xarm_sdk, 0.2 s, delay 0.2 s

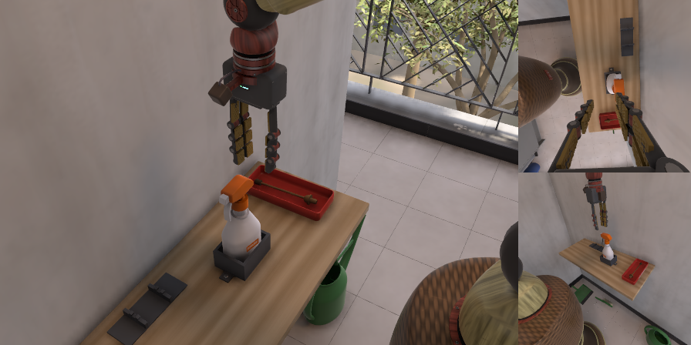R 469 -176 1166, 1 0 -100, 91 -41 1, 46. Base. Camera 316 489 1715, 17 -74 -65, -98 -20 -2
arm.set_servo_cartesian([469.1, -176.5, 1166.3, 179.4, 0.0, 65.7])
arm.set_gripper_position(294)
base.move(0.0, 0.0, 0.0)

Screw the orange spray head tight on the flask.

arm.set_servo_cartesian([445.0, -166.7, 1187.2, 180.0, 0.1, 65.8])
base.move(-0.1, -0.1, 0.0)
